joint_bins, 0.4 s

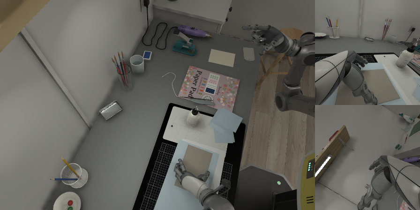R joints 7 31 60 140 -112 71 -93, 436 -398 373, 75 65 13, 65 -76 3, 73, tips 9 -10 133, 16 112 134, 7 47 80, -11 43 71. L joints 21 38 -23 129 -139 69 -109, 493 45 47, 2 -69 -73, -100 -5 2, 103, tips 9 10 133, 24 -112 135, 6 -108 136, -13 -102 133. Torso joints 580. Camera 556 290 964, 17 -45 -88, -94 -35 0

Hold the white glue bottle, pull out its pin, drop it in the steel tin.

128 129 123 126 126 128 125 161 129 133 129 128 120 130 128 128 128 128 128 128 130 128 129 129 129 131 129 242 129 123 129 128 131 129 128 128 127 128 129 128 128
